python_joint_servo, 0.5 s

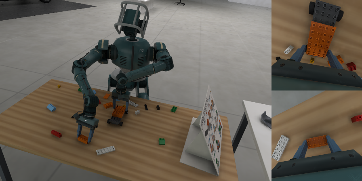R joints 89 25 -106 51 80 -65 62, 683 -279 22, 34 -19 -92, -51 -86 0, 63. L joints 101 -2 -109 80 -75 73 60, 435 -79 51, 0 0 -100, -30 -95 0, 73. Torso joints 232. Base. Camera 1531 -118 828, -86 10 -50, 7 99 7
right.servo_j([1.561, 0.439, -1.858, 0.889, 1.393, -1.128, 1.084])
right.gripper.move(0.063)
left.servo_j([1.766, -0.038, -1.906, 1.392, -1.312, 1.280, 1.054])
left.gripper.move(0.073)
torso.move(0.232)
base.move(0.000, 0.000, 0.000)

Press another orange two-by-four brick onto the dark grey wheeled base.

right.servo_j([1.582, 0.449, -1.851, 0.914, 1.392, -1.152, 1.091])
right.gripper.move(0.053)
left.servo_j([1.787, -0.029, -1.890, 1.403, -1.299, 1.297, 1.054])
